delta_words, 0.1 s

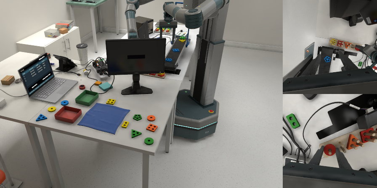R -63 936 1850, 0 100 -2, 63 -2 -77, 50. L 195 693 1788, 0 100 0, -100 0 0, 78. Base. Camera 970, 0 54 84, 100 0 0

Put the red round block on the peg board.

R down 7 close 10 L right 0 tipaway 0 B500500500
